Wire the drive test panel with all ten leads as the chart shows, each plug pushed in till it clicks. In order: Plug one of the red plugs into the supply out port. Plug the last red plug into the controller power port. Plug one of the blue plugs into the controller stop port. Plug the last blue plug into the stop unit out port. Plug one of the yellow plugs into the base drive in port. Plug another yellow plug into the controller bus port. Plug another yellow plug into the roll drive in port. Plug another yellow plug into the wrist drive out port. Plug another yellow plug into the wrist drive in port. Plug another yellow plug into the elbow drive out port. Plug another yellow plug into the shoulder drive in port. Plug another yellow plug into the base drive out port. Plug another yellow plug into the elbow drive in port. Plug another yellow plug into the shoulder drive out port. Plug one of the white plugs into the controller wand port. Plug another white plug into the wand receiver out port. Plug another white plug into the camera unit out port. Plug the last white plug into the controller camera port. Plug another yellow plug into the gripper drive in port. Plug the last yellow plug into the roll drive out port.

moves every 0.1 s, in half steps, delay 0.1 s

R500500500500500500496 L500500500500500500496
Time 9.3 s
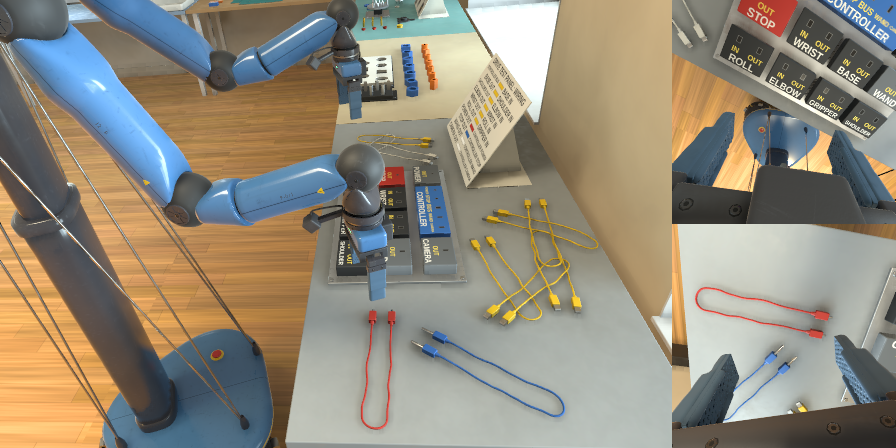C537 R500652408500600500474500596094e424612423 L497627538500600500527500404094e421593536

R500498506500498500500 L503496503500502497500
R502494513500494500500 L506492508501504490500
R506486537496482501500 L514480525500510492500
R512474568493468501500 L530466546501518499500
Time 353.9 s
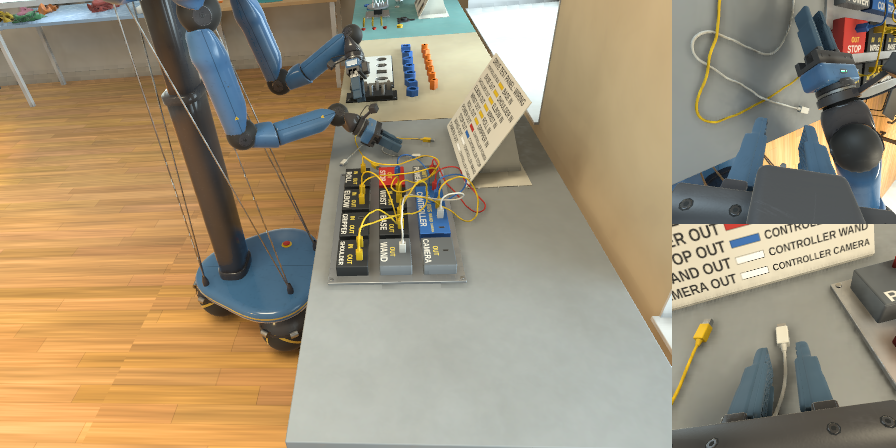C537 R536691604585550485482500402025e412658583 L505664645504576435477437426034e432656686

L493502518486458548500
L495502517488458547500
L493502516486460545500
L492502514485462547500
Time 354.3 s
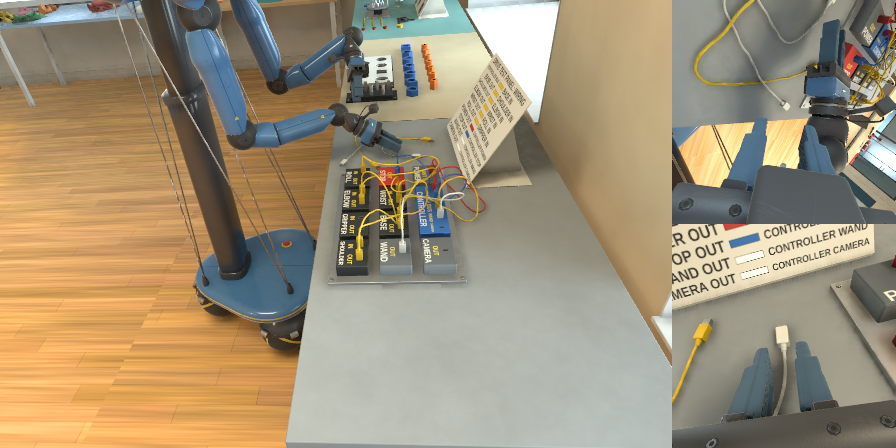C537 R536691604585550485482500402025e412658583 L504665649500569428526430433034e431656688

L492504514486464548500
L493506513488464550500
L493506513488466550500
L493504513486468548500
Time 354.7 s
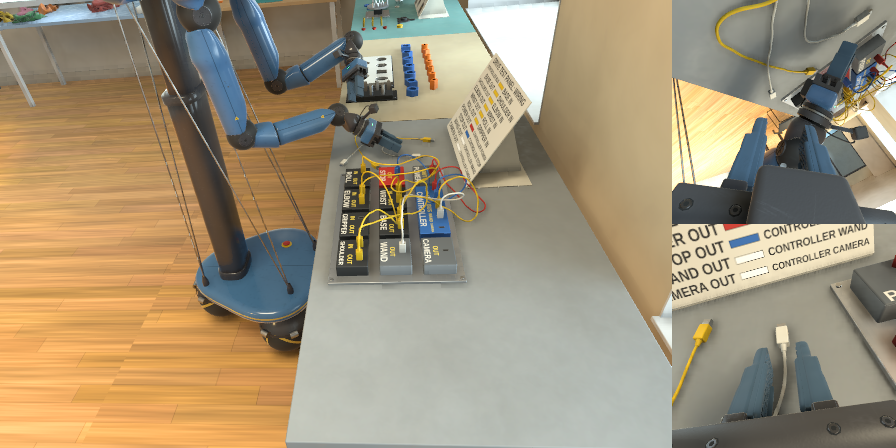C537 R536691604585550485482500402025e412658583 L502666652498561421567442454034e429657689

L493504513486468548500
L493506513489470548500
L493506510491474544500
L494504509492478537500
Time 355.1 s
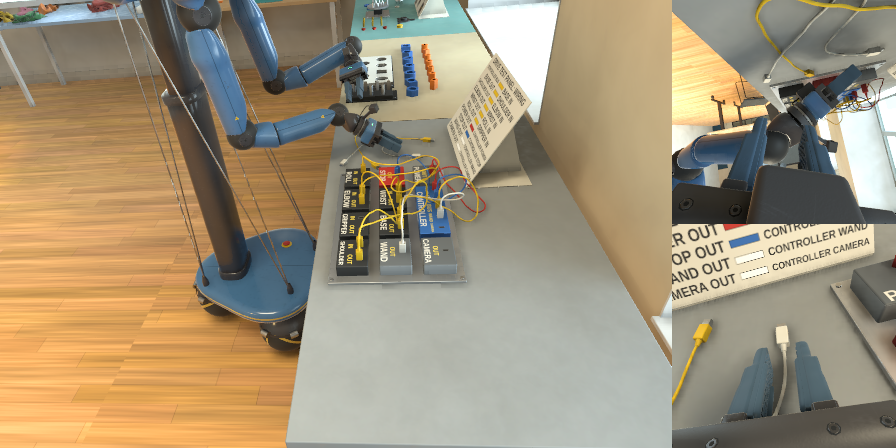C537 R536691604585550485482500402025e412658583 L501667655497552415593470478034e427657690

L497504506493486524500
L499502501497494511500
L499500501499498504500
hold
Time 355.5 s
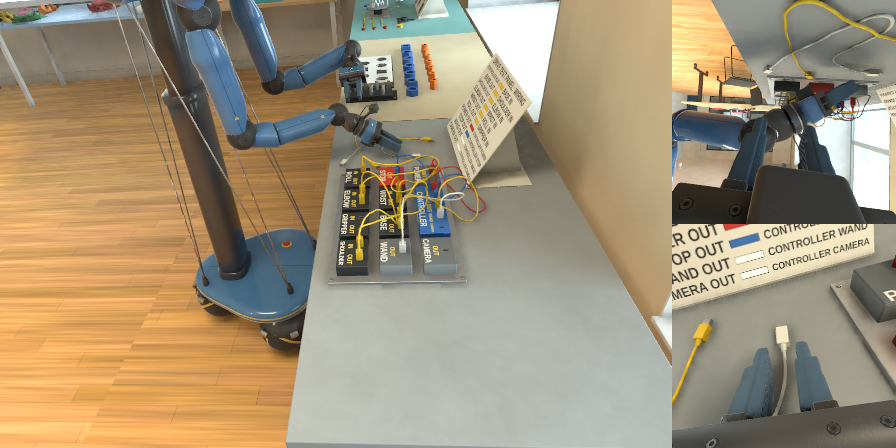C537 R536691604585550485482500402025e412658583 L500668656497547412599488490034e426657690

hold
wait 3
R500498503
hold
hold
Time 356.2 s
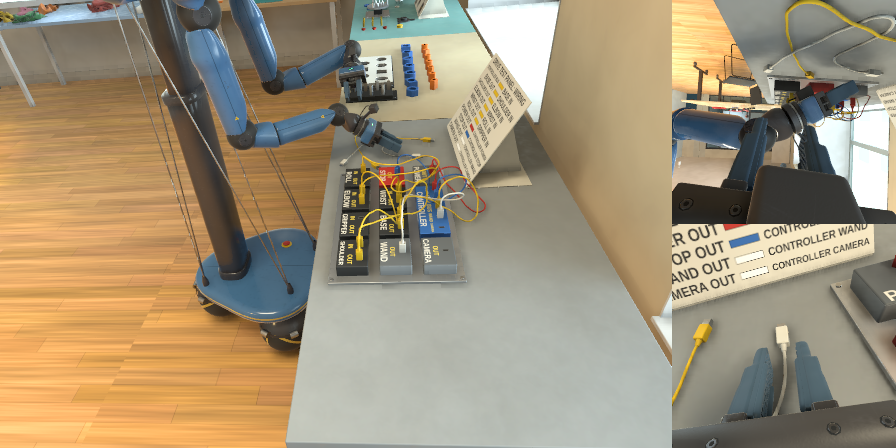C537 R536691604585550485482500402025e412658583 L500668657497547412599488490034e426657690

hold
R507502499
R517506497
R538512495
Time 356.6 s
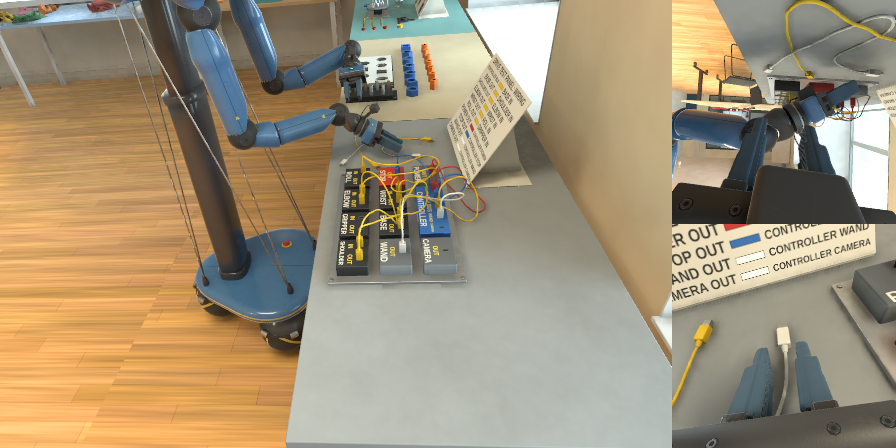C537 R538692604585550485482500402025e414658584 L500668657497547412599488490034e426657690

R555516492
R552522492500502500500
R540524494
R524522495
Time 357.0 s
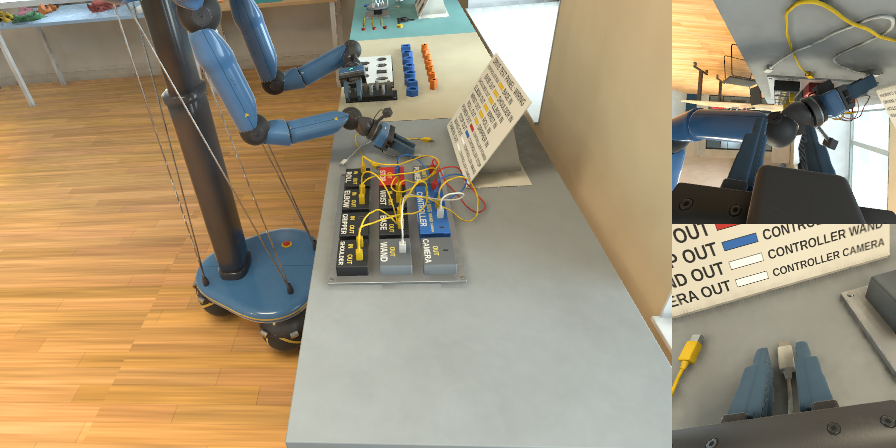C537 R548696603585550484482500402025e422656586 L500668657497547412599488490034e426657690

R510518498
R503508500
R500502500
hold
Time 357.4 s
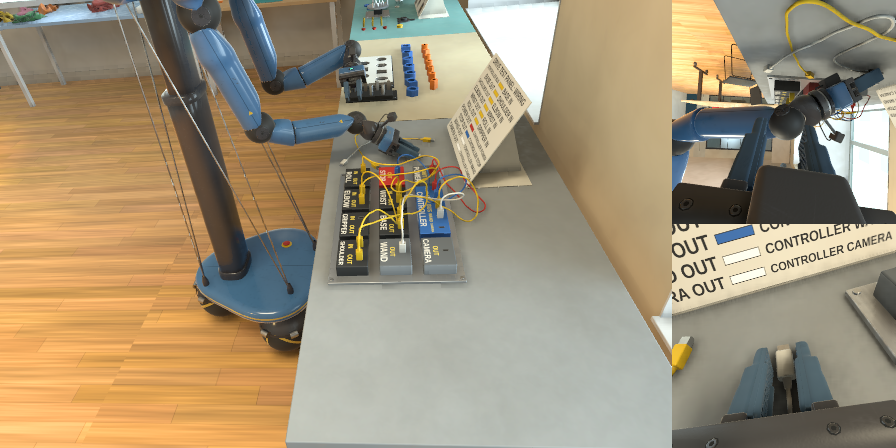C537 R551699602585550484481500402025e426655587 L500668657497547412599488490034e426657690

R500500500500500500475
hold
hold
hold
hold
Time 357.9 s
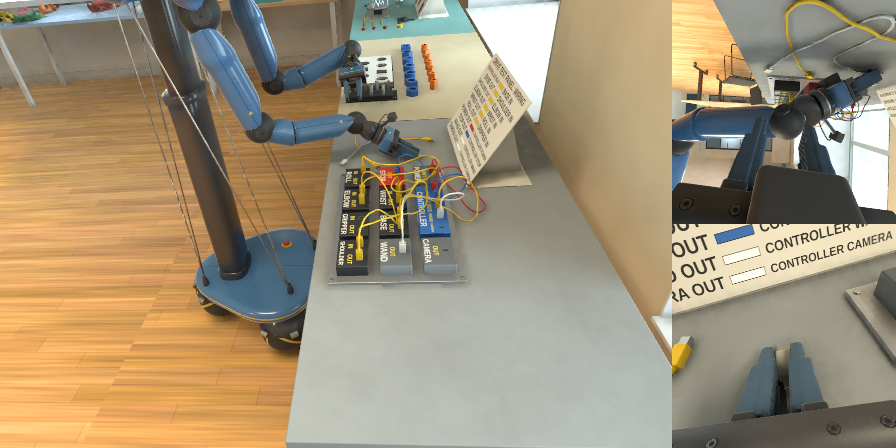C537 R551699602585550484481500402015e426655587 L500668657497547412599488490034e426657690

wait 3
R500476500 L500500500500500500496
R499448501
R504410510
R510382521 L499500499
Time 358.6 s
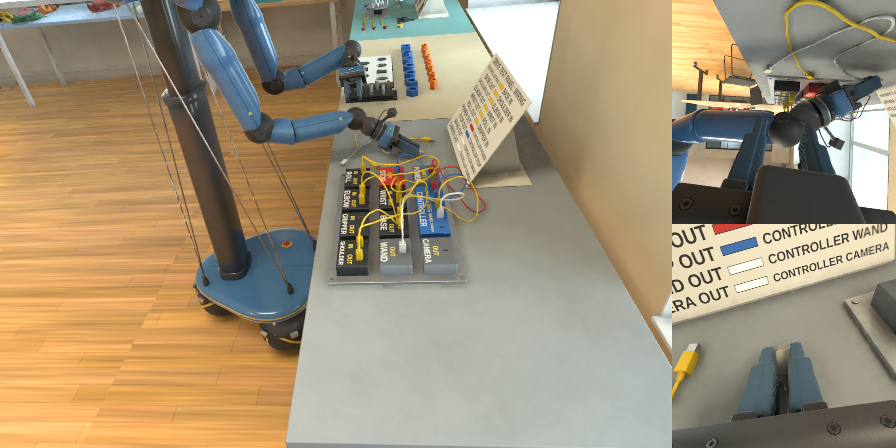C537 R551694602585550484482500402015e425655587 L500668657497547412599488490034e426657690

R519376538 L497502492501502501500
R522390546 L497510480
R519422538 L494524458501504504500
R513456521 L491536432503508506500
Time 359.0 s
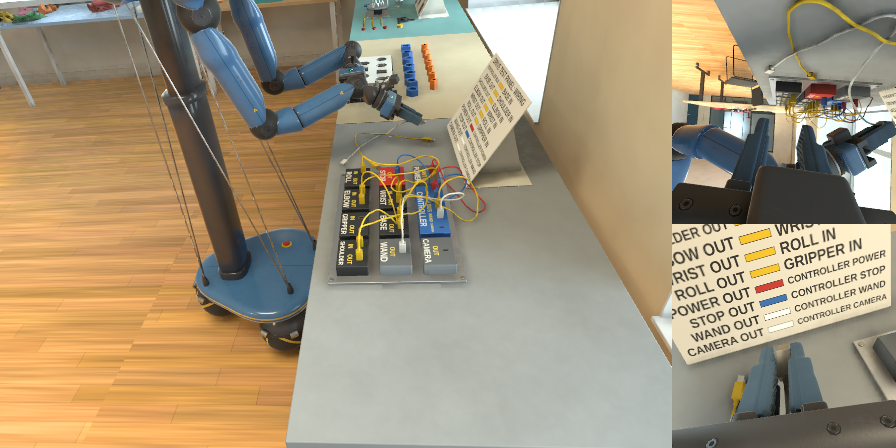C537 R554668610585550484482500402015e431653590 L500669654496547412599489489030e426657690

R506480508 L488544412503512506500
L483552400503514506500
L482554396504514507500
L483552400504512507500
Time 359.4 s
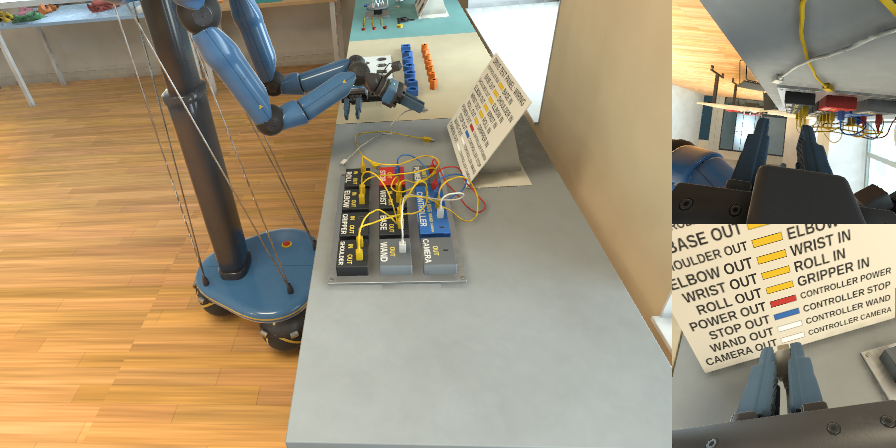C537 R556662613585550484481500402015e434652592 L497679636486549414598494480030e426657687

L488546412503510506500
L489538431501508504500
L494524455501506501500
L497512477501502501500
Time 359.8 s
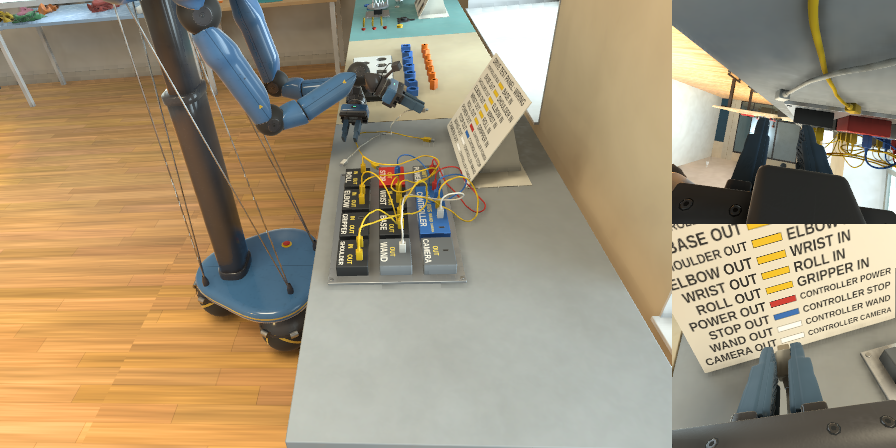C537 R556662613585550484481500402015e434652592 L493689616476550417596500472030e430656683

L499504493
hold
L500498500
hold
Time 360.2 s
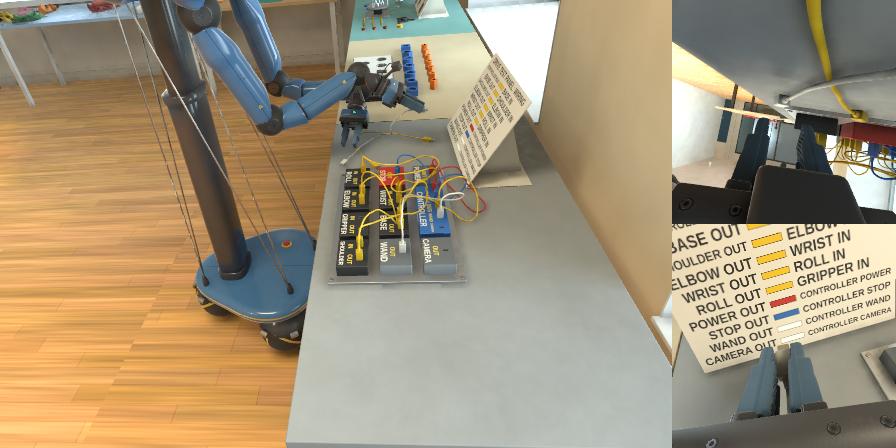C537 R556662613585550484481500402015e434652592 L493691613475550417596501471030e431656682

hold
hold
L497502494501500499500
L494506483504502499500
L487512465507502499500
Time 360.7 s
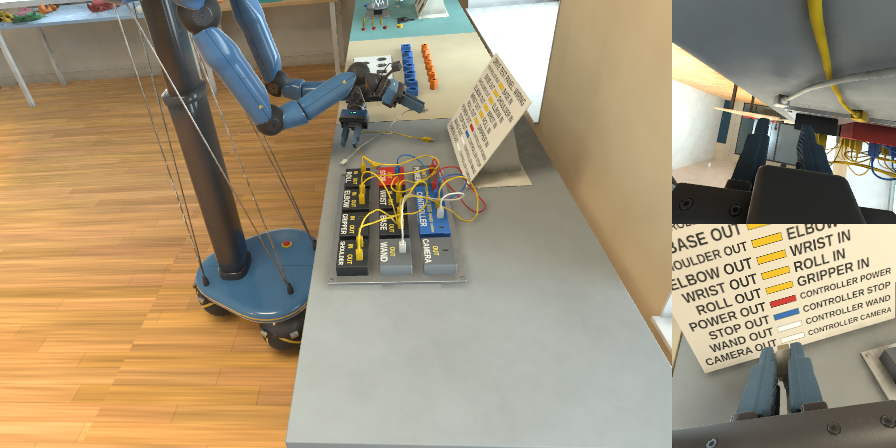C537 R556662613585550484481500402015e434652592 L493691612475551418596500471030e431656682

L481516454510500496500
L481522454510500496500
L485524463508500497500
L493522479
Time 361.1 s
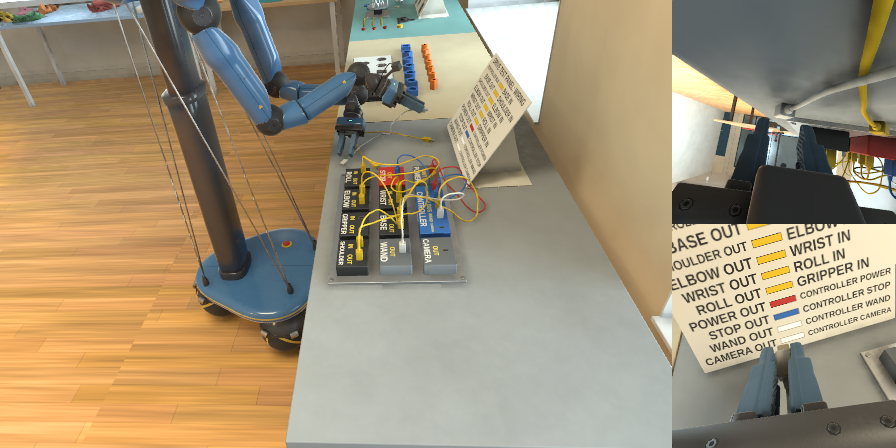C537 R556662613585550484481500402015e434652592 L489696603476557422595500470030e430656680

L497516492
L500508497
L500502500
hold
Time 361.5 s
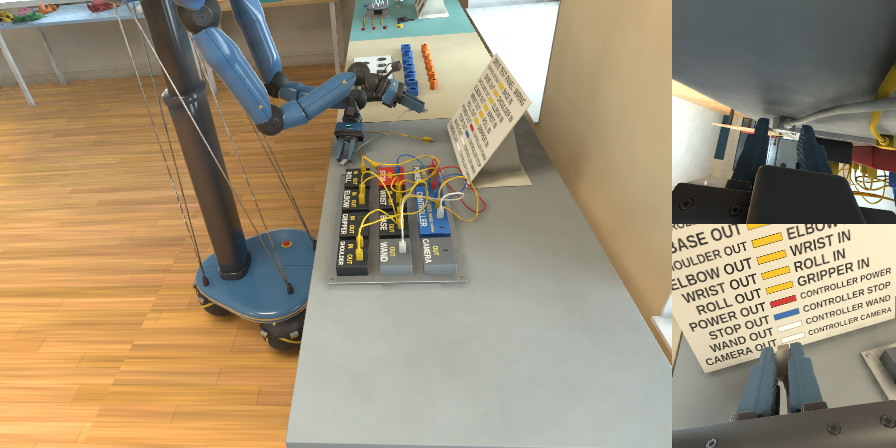C537 R556662613585550484481500402015e434652592 L488699601476558422595500470030e430656679

L497500500500500500470
hold
hold
hold
hold
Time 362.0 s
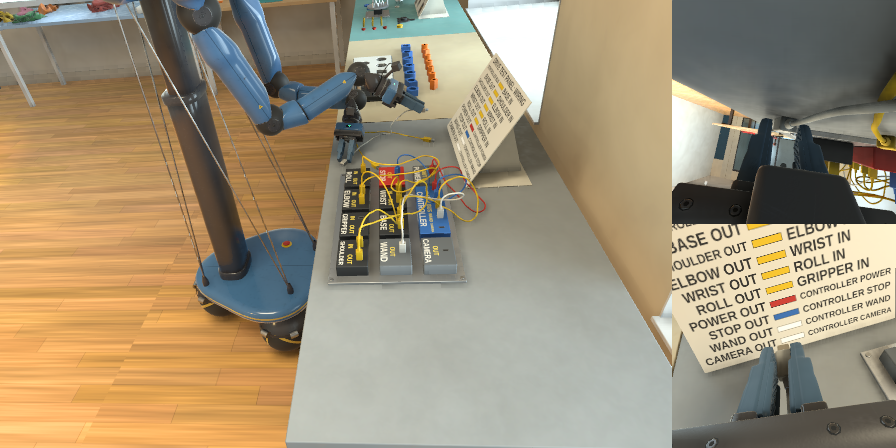C537 R556662613585550484481500402015e434652592 L488699601476558422595500470017e430656679

hold
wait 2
R497496494503502503500 L500480500
R496490484510508504500 L503456500
R491476463523520508500 L503430500499504496500
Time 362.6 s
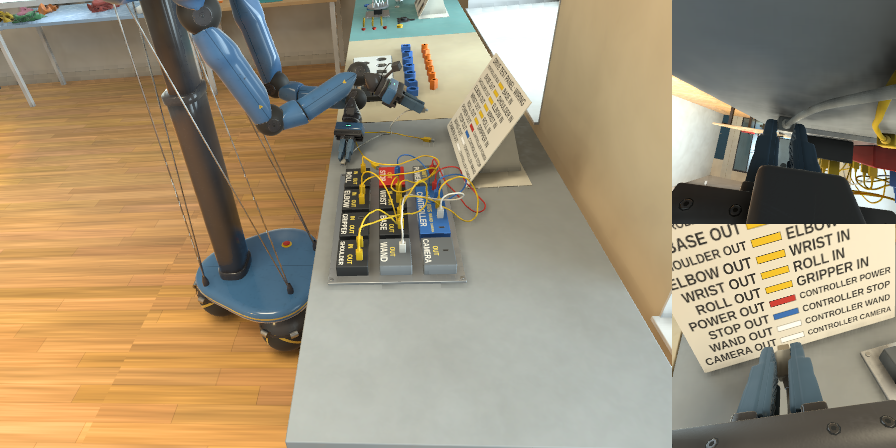C537 R555662612585551484481501402015e434652592 L488697601476558422596500470015e430656679

R485464441537530514500 L508414500497508489500
R479456421550538521500 L518424501497518475500
R478452408557542522500 L527444501495528462500
R479452404558544521500 L535452501492534453500
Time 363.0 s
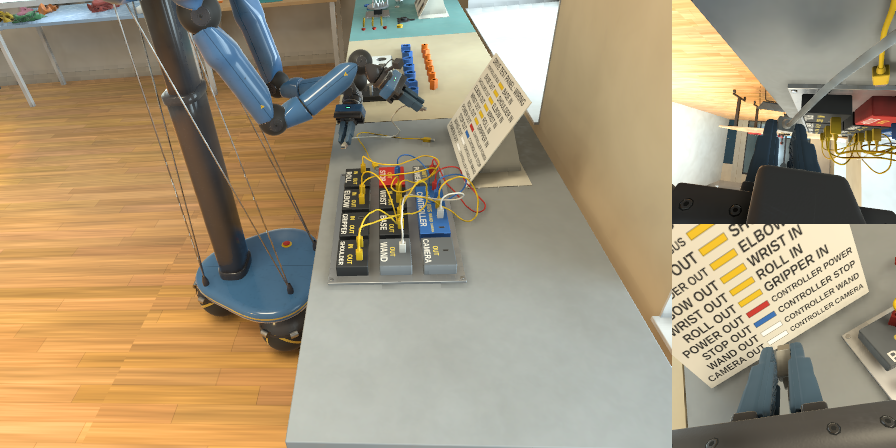C537 R552655600575563482460523412015e438651590 L490681601477560423593489464015e432656678

R478458405557544522500 L538450501491538449500
R476462404555542521500 L540450502492540448500
R476466404555538518500 L540452505494540449500
R476472404554536516500 L538454504494540449500
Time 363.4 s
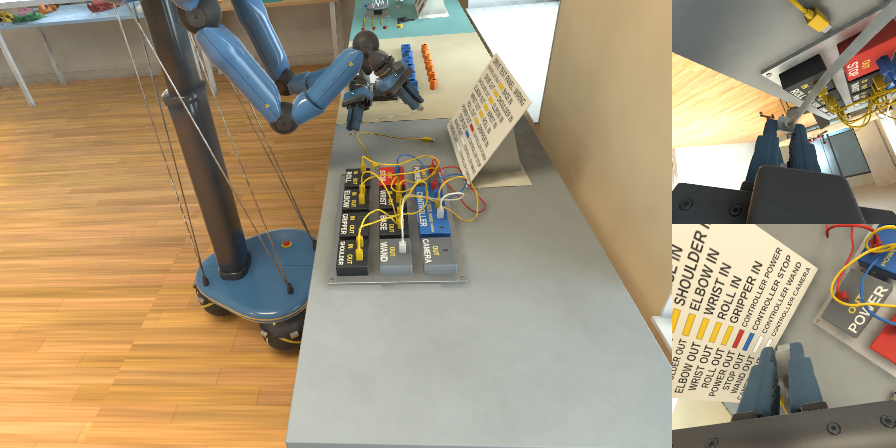C537 R547645579560579492430548446015e448647581 L499670601479563426568455442015e440653675

R475478403552534515500 L538454501494542449500
R476486404551532514500 L538456501495542451500
R476492404550528515500 L540460502495542451500
R476496407547526515500 L540464502495542451500
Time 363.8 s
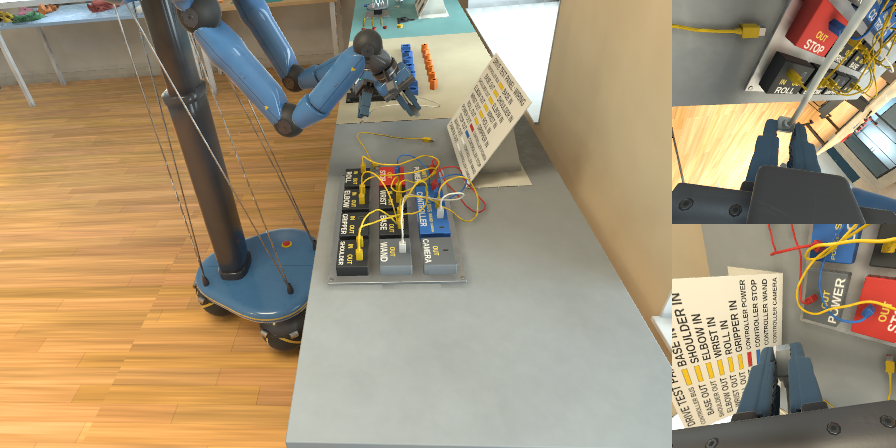C537 R541640555551585515415552493015e453642562 L509659602481568429518432429015e452647671

R476500410544524512500 L540464502495542451500
R479502418537518508500 L538466504498544451500
R481504431528514508500 L538470504498544451500
R488502455517508505500 L538474504498544453500
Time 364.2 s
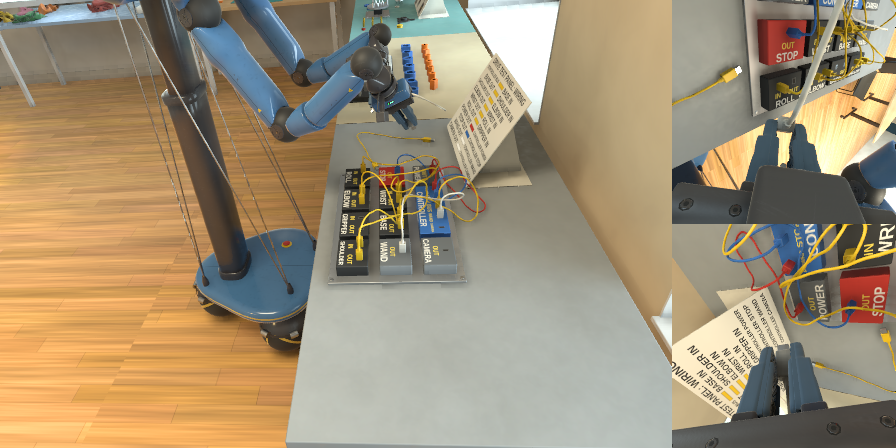C537 R536641538548582532412543520015e452639552 L517652603484572432474431432015e458643669

R496500479509504503500 L540474505498544453500
L540478505498544453500
L540480505499546455500
L540482502499546455500
